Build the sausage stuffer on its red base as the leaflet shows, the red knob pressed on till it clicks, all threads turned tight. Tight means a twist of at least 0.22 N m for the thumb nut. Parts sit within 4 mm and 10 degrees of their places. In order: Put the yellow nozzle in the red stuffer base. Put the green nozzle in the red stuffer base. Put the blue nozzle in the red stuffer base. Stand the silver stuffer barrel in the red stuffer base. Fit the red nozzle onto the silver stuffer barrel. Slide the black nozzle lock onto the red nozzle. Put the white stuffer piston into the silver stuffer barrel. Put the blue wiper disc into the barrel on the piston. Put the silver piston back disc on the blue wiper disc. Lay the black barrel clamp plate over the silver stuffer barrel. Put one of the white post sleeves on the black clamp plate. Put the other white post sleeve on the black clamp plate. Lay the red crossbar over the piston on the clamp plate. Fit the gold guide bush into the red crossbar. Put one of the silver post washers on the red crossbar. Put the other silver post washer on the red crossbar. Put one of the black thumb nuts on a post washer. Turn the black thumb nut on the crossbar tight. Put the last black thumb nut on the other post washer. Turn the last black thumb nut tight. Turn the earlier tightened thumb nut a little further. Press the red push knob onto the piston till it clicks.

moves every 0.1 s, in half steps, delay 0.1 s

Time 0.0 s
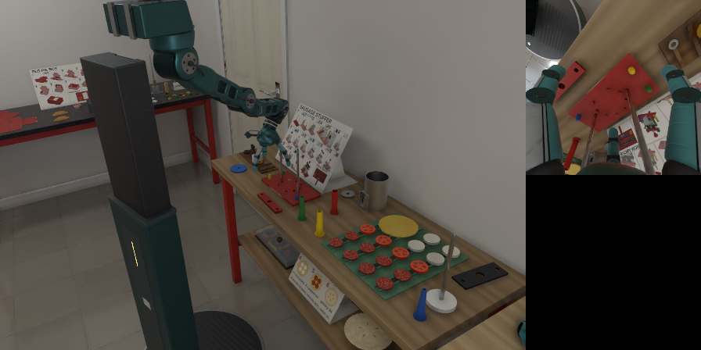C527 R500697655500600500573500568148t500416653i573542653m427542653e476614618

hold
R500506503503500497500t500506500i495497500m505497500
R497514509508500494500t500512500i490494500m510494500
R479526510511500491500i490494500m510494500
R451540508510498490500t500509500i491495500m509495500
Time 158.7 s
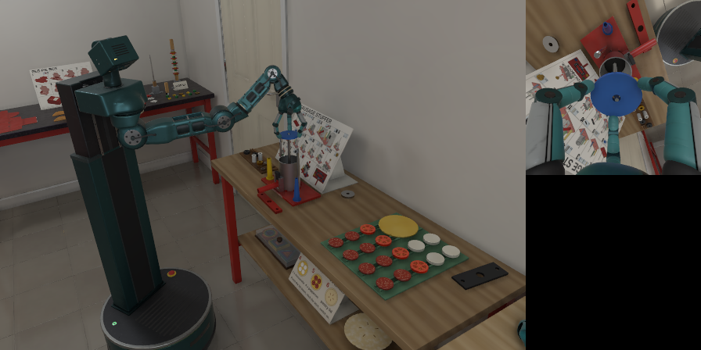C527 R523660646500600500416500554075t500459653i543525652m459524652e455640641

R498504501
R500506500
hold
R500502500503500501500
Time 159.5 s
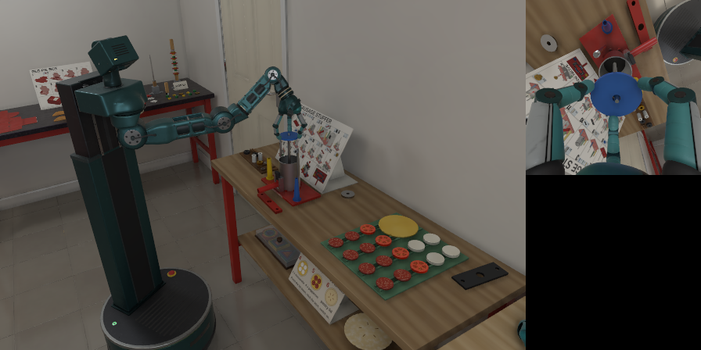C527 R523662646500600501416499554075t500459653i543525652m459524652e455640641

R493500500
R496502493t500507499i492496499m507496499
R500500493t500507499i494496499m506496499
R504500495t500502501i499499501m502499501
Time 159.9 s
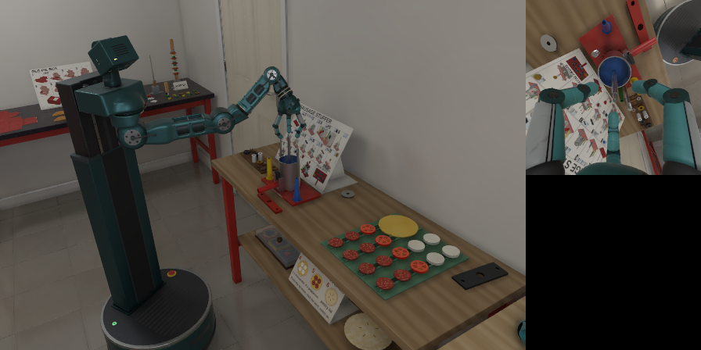C527 R522661646500600501416499554051t500469651i531518651m470517651e455642640

Rt500502502i498499502m502499502
R500500500t500502502m502499502
Rt500504501i497498501m503498501
Rt500506500i496498500m505497500
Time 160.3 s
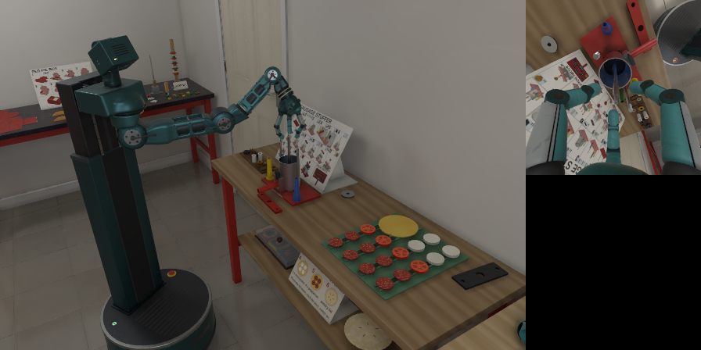C527 R522662646500600501416499554048t500471653i530517653m472516653e455641640

Rt500506500i495497500m505497500
Rt500506500i495497500m505497500
Rt500506500i496497500m505497500
Rt500506500i495497500m505497500
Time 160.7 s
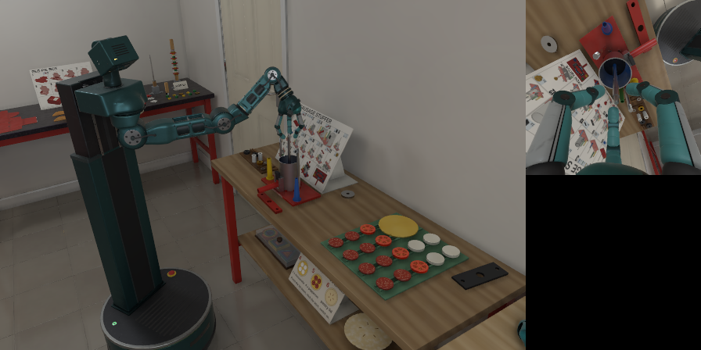C527 R522662646500600501416499554035t500478653i525514653m477513653e455641640

Rt500506500i495497500m505497500
Rt500506500i495497500m505497500
Rt500506500i495497500m505497500
Rt500506500i495497500m505497500
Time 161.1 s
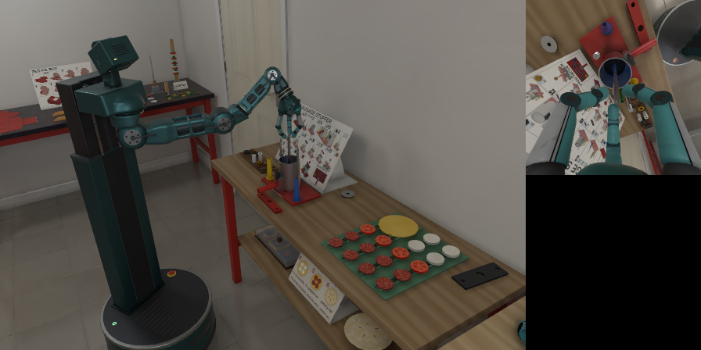C527 R522662646500600501416499554021t500485653i520511653m483510653e455641640

Rt500506500i495497500m505497500
Rt500506500i495497500m505497500
Rt500506499i495497499m506497499
Ri495497499m506497499
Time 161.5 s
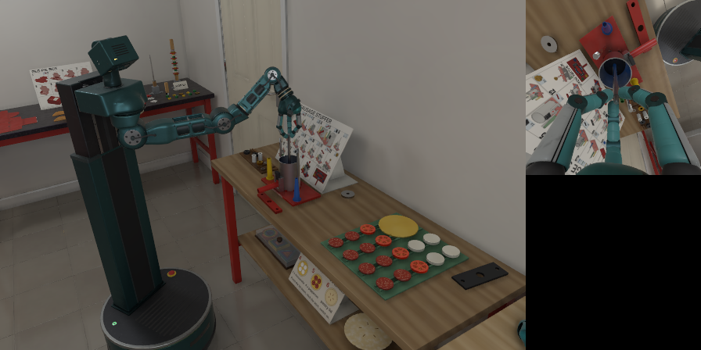C527 R522662646500600501416499554008t500493653i514508653m488507653e455641640

Rt500493500i499499500m500500499
Rt500484499i505503500m493504499
Rt500478499i512507500m486508498
Rt500480500i515509500m481511499
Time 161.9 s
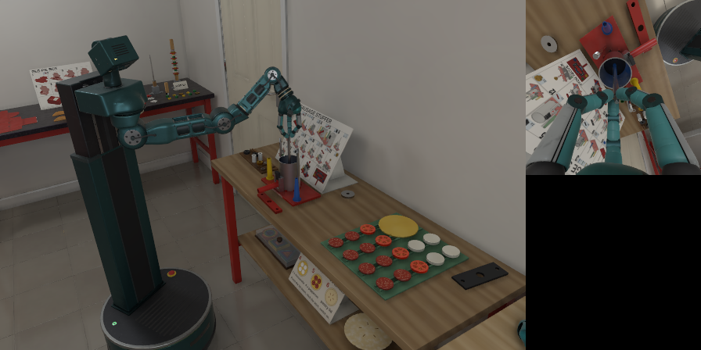C527 R522662646500600501416499554020t500481652i516509652m484509652e455641640

Rt500483500i516509500m483510500
Rt500484500i516509500m485509500
Rt500485500i515509500m487507501
hold
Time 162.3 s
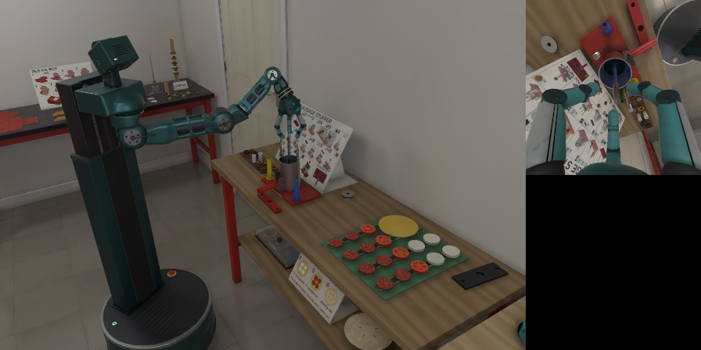C527 R522661646500600501416499554059t500462652i532518652m467519652e455641640

hold
Rm498501500
R500494500
R500480500
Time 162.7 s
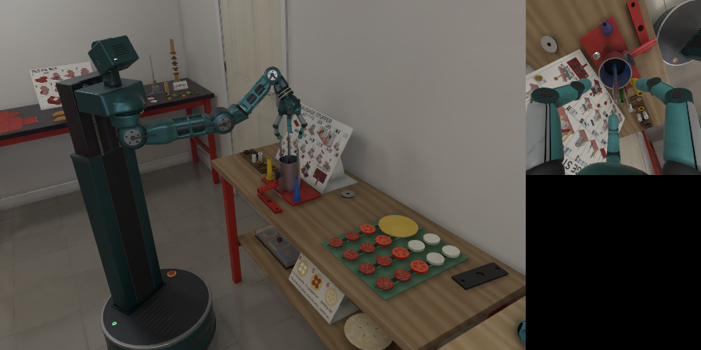C527 R522661646500600501416499554075t500454652i540523652m460523653e455641640

R498464501499498498500
R490456506499496494500
R480456517497492488500
R468468529495486480500
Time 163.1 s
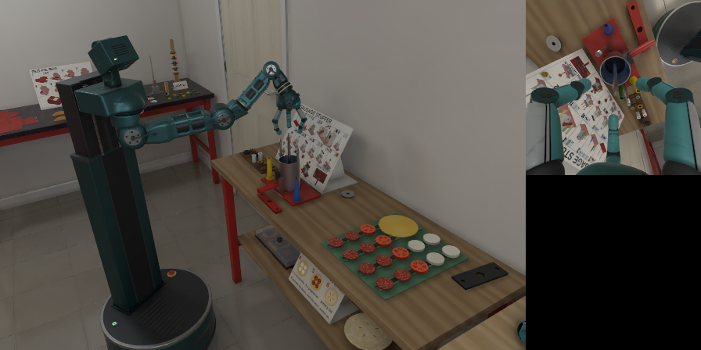C527 R521653647503600500415503552075t500454652i540523652m460523653e455639642

R459478537494480475500
R454488540494480475500
R456492536495484477500
R466494528495488484500
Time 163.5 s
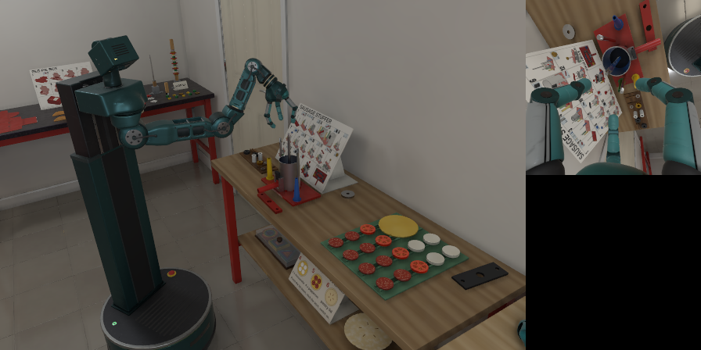C527 R512649656524597498411523538075t500454652i540523652m460523653e451653650

R479494520498492492500
R492496510
R497500502
R500500500500500500500
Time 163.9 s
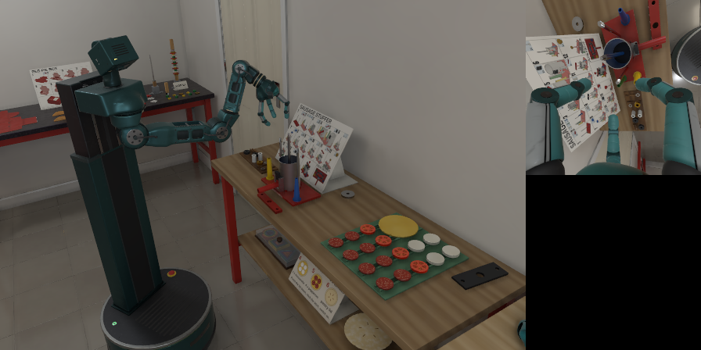C527 R509648658528596497410527535075t500454652i540523652m460523653e449656653

R500500500
hold
B500500498
B500500487
B500500469
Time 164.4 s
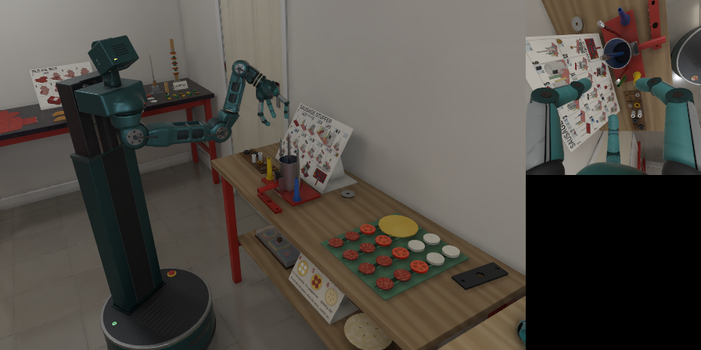C527 R509648658528596497410527535075t500454652i540523652m460523653e449656652

R501500494 B500500452
B500500443
B500500442
B500500449
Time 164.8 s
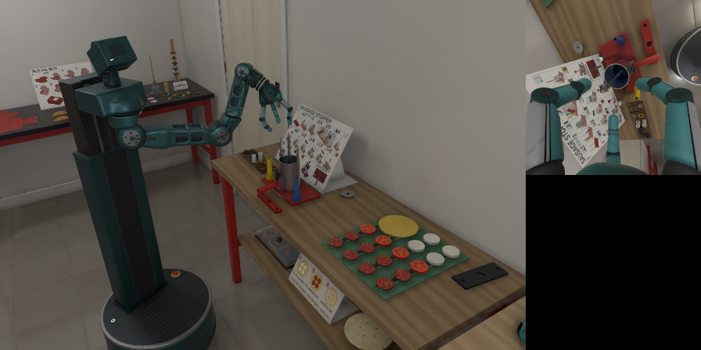C527 R512648631527596493418527550075t500454652i540523652m460523653e452656636

B500500462
B500500479
R500500503 B502500494
R500500506 B506500501
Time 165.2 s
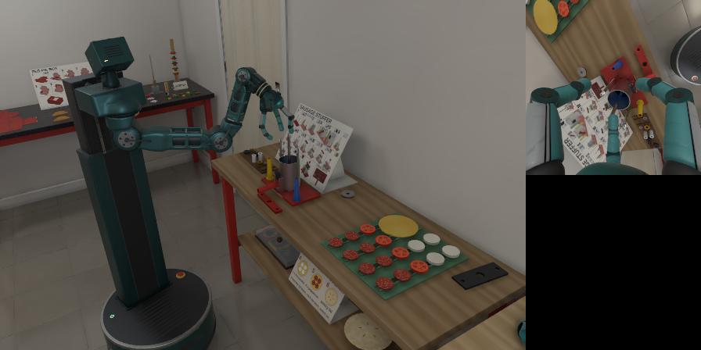C527 R512648619527596491422527556075t500454652i540523652m460523653e453656628

B512500502
B519500501
R503502494 B525500501
B530500501
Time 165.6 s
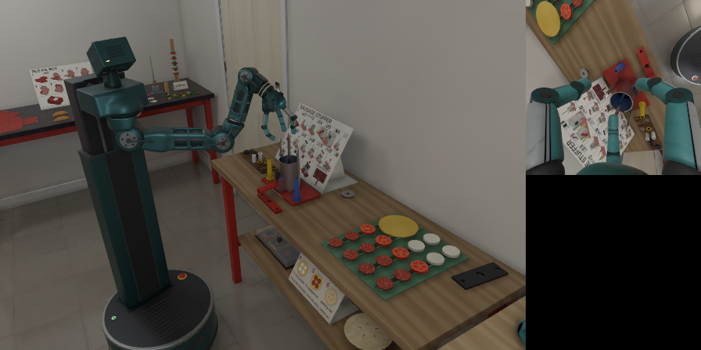C527 R517648614527596490422528556075t500454652i540523652m460523653e458656624

B536500500
B541500500
B546500500
B551500500
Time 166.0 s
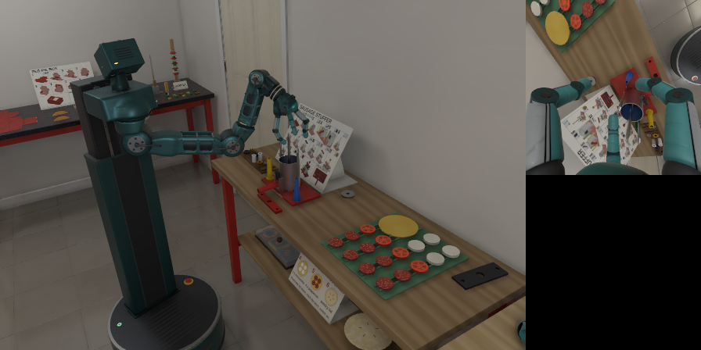C527 R527648603527596490422528556075t500454652i540523652m460523653e470656611

B555500500
B559500500
B562500500
B565500500
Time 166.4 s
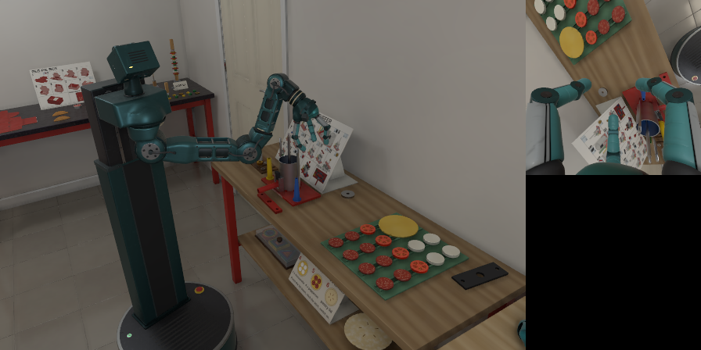C527 R545648585527596490422528556075t500454652i540523652m460523653e488656592

B568500500
B570500500
B571500500
B572500500
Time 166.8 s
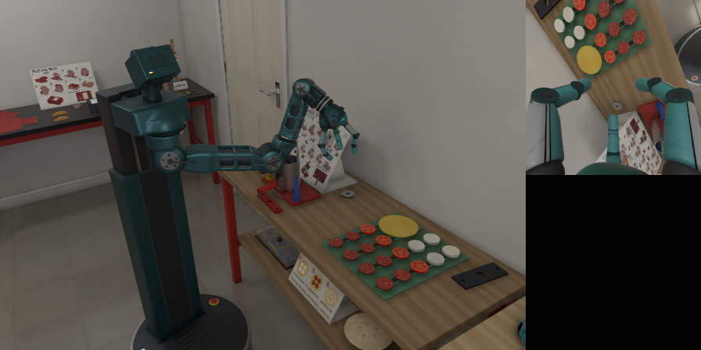C527 R568648560527596491422527556075t500454652i540523652m460523653e509656570

B572500499
B572500499
B571500500
B570500500
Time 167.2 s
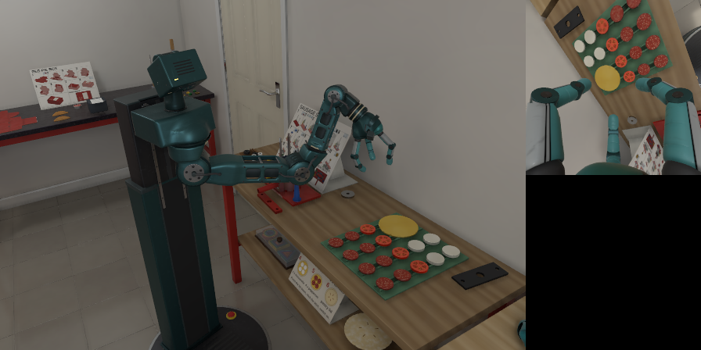C527 R588648540527596490422527556075t500454652i540523652m460523653e531656546

B568500500
B567500500
B564500500
B560500500
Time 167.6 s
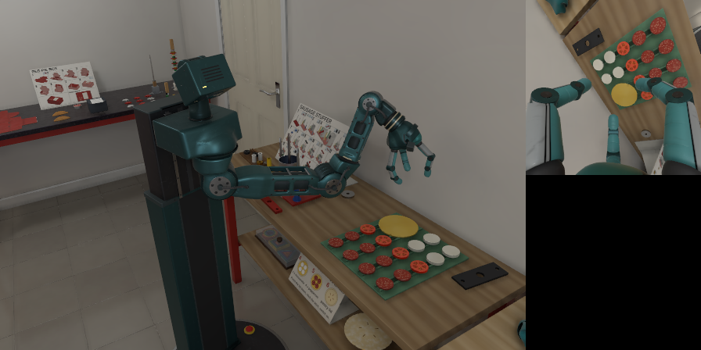C527 R611648515527596491422527556075t500454652i540523652m460523653e551656525

B556500500
B552500500
B548500500
B543500500
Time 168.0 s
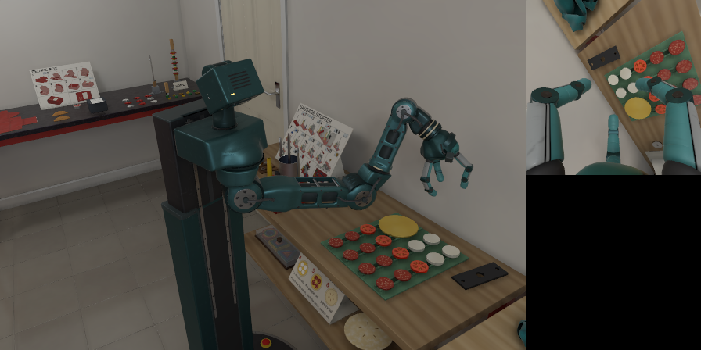C527 R625648500527596491422527556075t500454652i540523652m460523653e567656508

B538500500
B532500500
B526500500
B521500500
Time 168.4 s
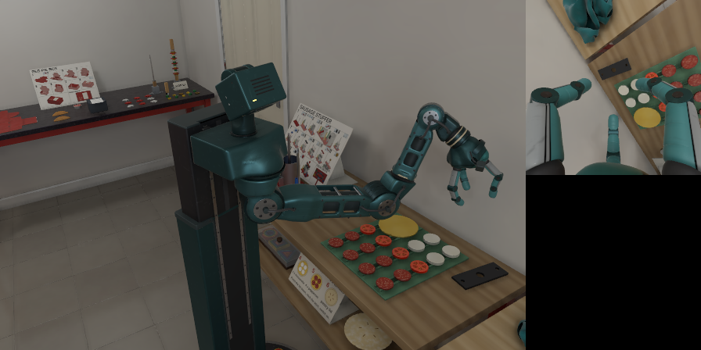C527 R636648488527596491422527556075t500454652i540523652m460523653e577656497

B515500500
B508500500
B503500501
B500500506
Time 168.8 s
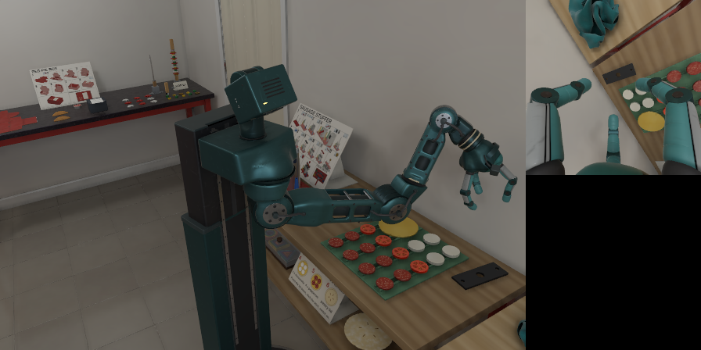C527 R640648484527596491422527556075t500454652i540523652m460523653e580656494

B500500515
B500500525
R501500501 B500500534
B500500542
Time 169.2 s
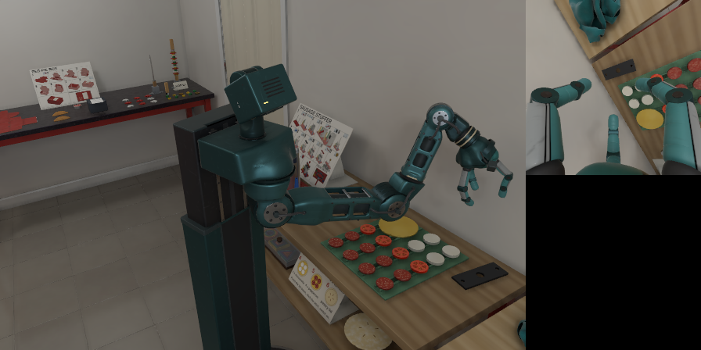C527 R640648493527596492419527551075t500454652i540523652m460523653e580656501

B500500550
B500500557
R500500503 B500500563
B500500568
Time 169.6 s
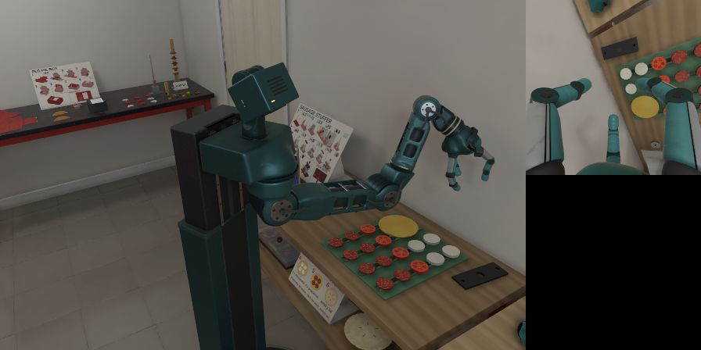C527 R637648522528596497411527535075t500454652i540523652m460523653e577656517

B500500572
B500500576
B500500579
B500500580
